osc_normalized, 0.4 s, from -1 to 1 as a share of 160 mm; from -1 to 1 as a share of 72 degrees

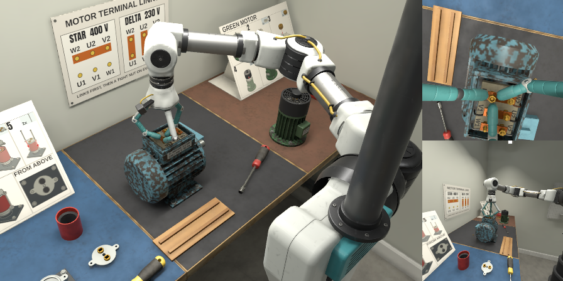R 572 -73 189, 0 0 -100, 96 -28 0, 14, tips 0 -14 167, 12 7 167, -12 7 167. Base. Camera -134 443 947, 54 -54 -65, -67 -74 5

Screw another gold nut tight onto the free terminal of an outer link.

[-0.001, -0.001, 0.002, 0.001, 0.000, 0.545, 0.93, 0.000, 0.027, 0.004, -0.025, -0.020, 0.000, 0.025, -0.013, 0.001, 0.000, 0.000, 0.000]
